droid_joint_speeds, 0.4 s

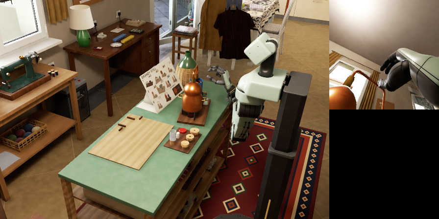R joints 73 30 74 131 -65 -84, 459 -546 332, 99 2 11, -10 -13 99, 28, tips 19 33 149, 31 80 150, 8 80 150, -13 48 79. Torso joints 553. Base. Camera -153 1449 1314, 37 -77 -52, -90 -44 1

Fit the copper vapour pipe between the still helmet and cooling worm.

[0.11, -0.05, 0.05, -0.01, -0.08, 0.08, 0.76, 0.000, 0.000, 0.000, 0.000, 0.000, 0.000, 0.000, 0.000, 0.000, 0.000, 0.000, 0.000, 0.000, 0.000, 0.000, 0.000]
